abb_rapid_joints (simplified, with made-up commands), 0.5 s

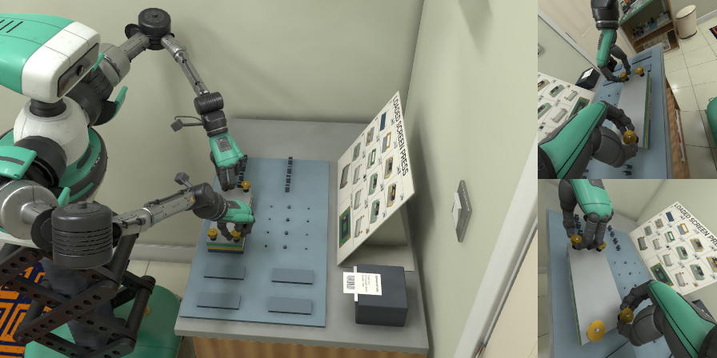R joints 125 38 -129 119 67 -33 51, 478 -34 75, -2 -1 -100, 74 68 -2, 17, tips 16 31 124, 24 62 125, 6 65 126, -10 41 57, -22 42 51. L joints 124 72 -128 131 87 -38 -1, 419 153 79, -1 1 -100, -55 84 1, 19, tips 16 -30 124, 23 -63 125, 6 -64 125, -10 -41 57, -21 -41 51. Torso joints 219. Base. Camera 680 -966 1080, -9 75 -66, 99 10 -2
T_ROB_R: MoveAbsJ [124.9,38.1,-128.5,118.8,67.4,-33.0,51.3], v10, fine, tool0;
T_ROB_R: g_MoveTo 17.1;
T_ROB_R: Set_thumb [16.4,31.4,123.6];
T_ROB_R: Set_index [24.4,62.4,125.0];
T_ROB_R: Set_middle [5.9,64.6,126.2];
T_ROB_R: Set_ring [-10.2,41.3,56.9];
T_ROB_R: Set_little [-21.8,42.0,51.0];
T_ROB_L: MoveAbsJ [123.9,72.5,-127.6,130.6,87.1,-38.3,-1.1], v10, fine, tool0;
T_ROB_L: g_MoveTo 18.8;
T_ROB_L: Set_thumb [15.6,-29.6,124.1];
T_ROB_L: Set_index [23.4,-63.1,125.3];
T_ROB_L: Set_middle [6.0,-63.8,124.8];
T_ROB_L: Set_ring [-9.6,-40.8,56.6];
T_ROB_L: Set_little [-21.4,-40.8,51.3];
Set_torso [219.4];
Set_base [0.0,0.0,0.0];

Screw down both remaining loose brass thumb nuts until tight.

T_ROB_R: MoveAbsJ [118.8,26.5,-119.9,119.2,57.9,-72.2,110.1], v100, fine, tool0;
T_ROB_R: g_MoveTo 2.0;
T_ROB_R: Set_thumb [14.5,39.2,120.9];
T_ROB_R: Set_index [22.4,56.4,123.0];
T_ROB_R: Set_middle [5.6,55.7,122.8];
T_ROB_R: Set_ring [-10.5,41.6,56.8];
T_ROB_R: Set_little [-21.5,42.1,50.4];
T_ROB_L: MoveAbsJ [104.7,61.5,-106.7,110.3,123.8,-62.9,-71.5], v200, fine, tool0;
T_ROB_L: g_MoveTo 3.9;
T_ROB_L: Set_thumb [16.5,-40.1,121.3];
T_ROB_L: Set_index [22.9,-58.1,123.5];
T_ROB_L: Set_middle [6.1,-60.3,123.6];
T_ROB_L: Set_ring [-10.1,-43.2,56.2];
T_ROB_L: Set_little [-21.0,-40.6,51.2];
Set_torso [221.7];
Set_base [0.0,-0.1,0.0];
